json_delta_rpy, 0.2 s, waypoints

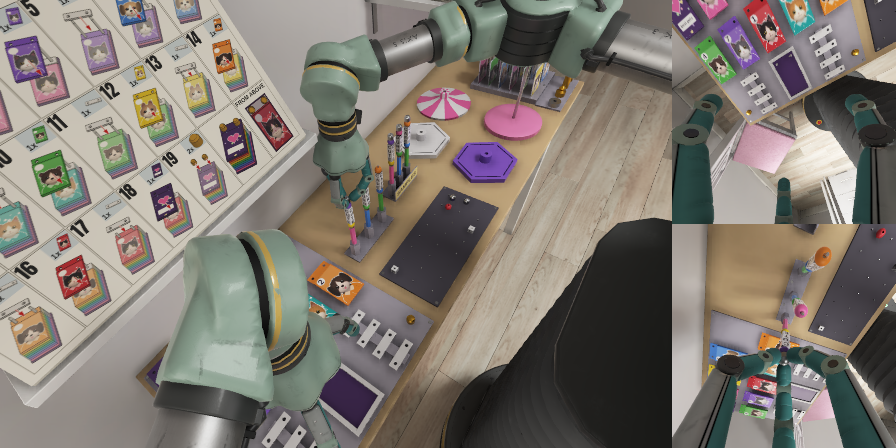R 598 -32 192, 0 5 -100, -98 19 1, 9, tips 0 -13 146, 11 6 147, -11 6 147. L 420 270 257, 0 0 -100, 0 -100 0, 142, tips 0 82 147, 71 -41 147, -71 -41 147. Camera 282 303 699, 45 -42 -79, -79 -59 -14

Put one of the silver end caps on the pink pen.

{"right": {"position": {"x": 0.0, "y": -0.7, "z": -0.3}, "rotation": {"roll": -0.8, "pitch": 1.9, "yaw": -38.0}, "grip": 0.00, "thumb": {"thumb_x": 0.0, "thumb_y": 3.9, "thumb_z": -1.9}, "index": {"index_x": -5.5, "index_y": -2.4, "index_z": -3.1}, "middle": {"middle_x": 5.1, "middle_y": -3.7, "middle_z": -2.5}}, "left": {"position": {"x": 0.1, "y": 0.2, "z": -0.1}}}
